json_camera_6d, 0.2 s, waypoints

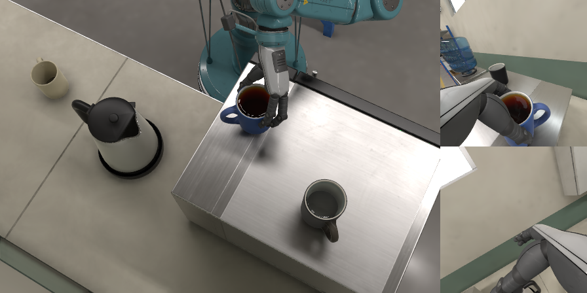R -343 -384 930, 51 86 8, -86 51 -1, 96, tips 15 -12 123, 21 106 124, 4 106 125. L 69 -83 1025, -37 54 75, -52 -79 31, 72, tips 14 -2 126, 21 -89 126, 3 -91 125. Camera 1312, -6 -33 -94
{"right": {"position": [-0.343, -0.384, 0.930], "rotation": [0.049, 0.060, -0.997, -0.857, 0.514, -0.011], "gripper": 0.096, "thumb": [0.015, -0.012, 0.123], "index": [0.021, 0.106, 0.124], "middle": [0.004, 0.106, 0.125]}, "left": {"position": [0.069, -0.083, 1.025], "rotation": [-0.769, 0.277, -0.576, -0.521, -0.793, 0.314], "gripper": 0.072, "thumb": [0.014, -0.002, 0.126], "index": [0.021, -0.089, 0.126], "middle": [0.003, -0.091, 0.125]}}

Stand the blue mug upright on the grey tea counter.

{"right": {"position": [-0.343, -0.385, 0.930], "rotation": [0.049, 0.059, -0.997, -0.857, 0.514, -0.011], "gripper": 0.096, "thumb": [0.015, -0.012, 0.123], "index": [0.021, 0.106, 0.124], "middle": [0.004, 0.106, 0.125]}, "left": {"position": [0.064, -0.090, 1.015], "rotation": [-0.775, 0.269, -0.571, -0.510, -0.800, 0.316], "gripper": 0.058, "thumb": [0.016, -0.034, 0.126], "index": [0.020, -0.063, 0.123], "middle": [0.004, -0.075, 0.123]}}
